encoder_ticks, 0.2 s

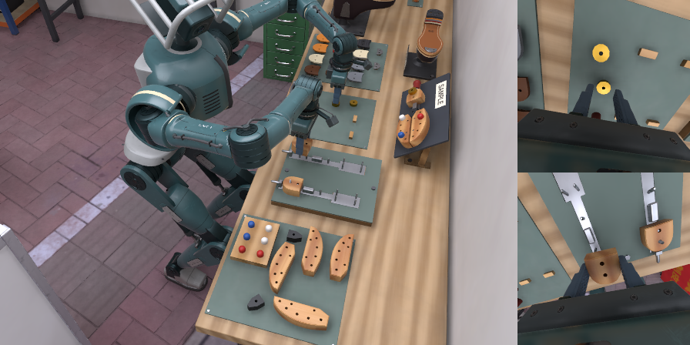R joints 107 18 -100 103 -75 83 -94, 396 -14 92, 0 -1 -100, -5 -100 1, 52. L joints 98 64 -101 108 92 -85 47, 433 307 42, 0 0 -100, 5 -100 0, 37. Torso joints 263. Base. Camera 605 -991 1058, -23 63 -74, 94 33 -1
3260,2254,912,3222,1189,2988,975,52,3165,2777,901,3280,3096,1076,2580,37,263,0,0,2048

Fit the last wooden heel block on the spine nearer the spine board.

3238,2226,912,3200,1168,2975,914,42,3165,2777,901,3280,3096,1077,2580,37,263,0,0,2048
